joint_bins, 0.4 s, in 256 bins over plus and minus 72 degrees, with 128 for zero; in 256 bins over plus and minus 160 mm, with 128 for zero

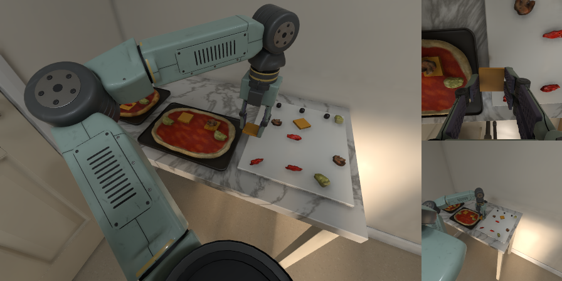R joints -60 111 73 112 64 97 -44, 644 -8 77, 1 0 -100, -23 -97 0, 41. Torso joints 568. Base. Head 13 47. Camera 234 18 437, 66 15 -73, 23 -97 0

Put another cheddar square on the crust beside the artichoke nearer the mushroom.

104 122 123 134 129 132 141 84 128 128 128 128 128 128
